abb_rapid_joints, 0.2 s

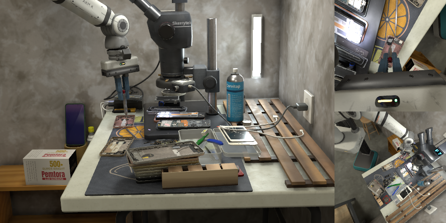R joints -91 63 59 -3 56 109, 58 718 99, 4 4 -100, -28 -96 -5, 10. Torso joints 508. Camera 1230 -196 450, -70 66 -27, 69 72 -4
MoveAbsJ [-90.9,62.9,58.8,-2.9,55.8,108.5], vmax, fine, tool0;
g_MoveTo 9.7;
Set_torso [508.3];

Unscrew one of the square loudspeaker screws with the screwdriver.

MoveAbsJ [-91.0,63.0,59.0,-2.9,55.7,80.1], vmax, fine, tool0;
g_MoveTo 0.6;
